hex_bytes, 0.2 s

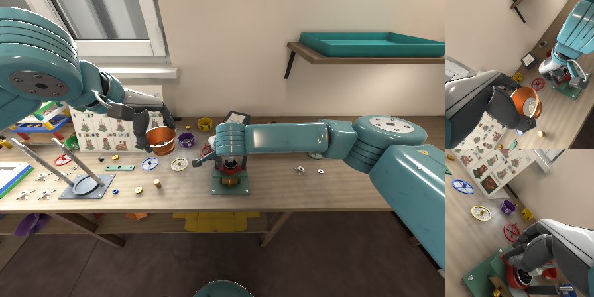R -20 409 351, 2 100 5, -26 -4 96, 18, tips 15 28 124, 24 62 126, 6 60 126. L -160 242 283, 0 100 0, -30 0 -95, 72, tips 15 -7 124, 23 -98 126, 6 -91 125. Base. Head 0 45. Camera 524, 0 71 71, 100 0 0

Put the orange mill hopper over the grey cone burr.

800800800800800800BD17FF81680080080080080081B800800800800800800800665800800800800800800800800800800800800800800
